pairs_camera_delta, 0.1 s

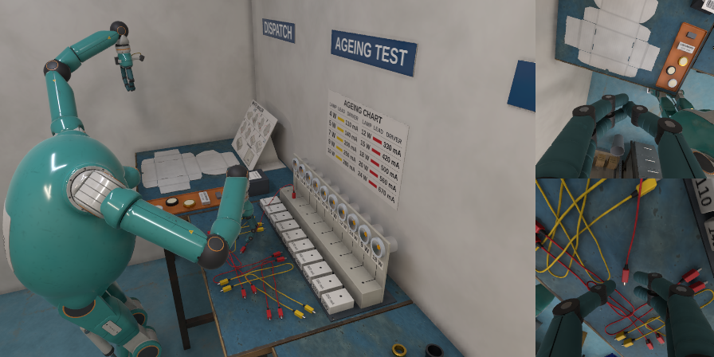R -90 203 1301, 3 91 42, 98 5 -18, 24, tips 0 -21 145, 12 20 147, -12 20 147. L -604 -402 1635, 4 89 45, 54 36 -76, 0, tips 0 6 145, 12 -3 146, -12 -3 146. Base. Camera 824, -3 -89 -45

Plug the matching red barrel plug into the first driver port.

R: position x=+3 y=+19 z=+9 rotation rx=-0.4 ry=-0.7 rz=+0.3 grip=-1 thumb thumb_x=+0 thumb_y=+0 thumb_z=+0 index index_x=+0 index_y=+0 index_z=+0 | L: position x=+0 y=+0 z=+0 grip=+1 thumb thumb_x=+0 thumb_y=-2 thumb_z=-1 index index_x=+0 index_y=+1 index_z=-1 middle middle_x=+0 middle_y=+1 middle_z=-1 | base forward=+0 left=+0 turn_left=+0.0
